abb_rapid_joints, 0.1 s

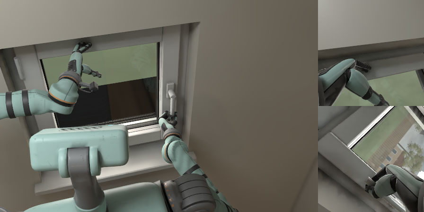R joints 2 31 -11 115 137 41 145, 502 -343 1164, 71 -71 -5, 71 70 9, 0, tips 11 37 102, 14 44 105, 5 40 53. L joints 105 45 -74 114 42 -79 150, 483 -64 1486, 59 -64 -49, -73 -16 -67, 81, tips 13 11 103, 18 -88 105, 3 -90 105. Torso joints 451. Camera -473 -14 2192, 70 -19 -69, -26 -97 1
T_ROB_R: MoveAbsJ [2.3,31.5,-11.3,114.5,137.4,41.0,145.4], vmax, fine, tool0;
T_ROB_R: g_MoveTo 0.0;
T_ROB_R: Set_thumb [11.4,37.1,102.4];
T_ROB_R: Set_index [14.2,43.9,105.0];
T_ROB_R: Set_middle [5.0,40.0,52.7];
T_ROB_L: MoveAbsJ [104.6,44.6,-74.5,114.2,42.1,-78.9,149.6], vmax, fine, tool0;
T_ROB_L: g_MoveTo 80.6;
T_ROB_L: Set_thumb [12.7,10.7,103.2];
T_ROB_L: Set_index [18.0,-87.7,104.7];
T_ROB_L: Set_middle [2.9,-90.1,105.4];
Set_torso [451.2];

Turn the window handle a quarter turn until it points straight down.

T_ROB_R: MoveAbsJ [2.3,32.8,-10.7,114.4,139.5,41.1,146.0], vmax, fine, tool0;
T_ROB_R: Set_thumb [11.5,36.1,102.4];
T_ROB_R: Set_index [14.2,43.9,104.0];
T_ROB_R: Set_middle [5.0,40.0,53.7];
T_ROB_L: MoveAbsJ [104.6,43.9,-74.5,113.1,43.1,-78.5,149.3], vmax, fine, tool0;
T_ROB_L: Set_thumb [12.7,10.3,103.3];
T_ROB_L: Set_index [18.0,-89.1,103.9];
T_ROB_L: Set_middle [-3.2,-100.2,102.4];
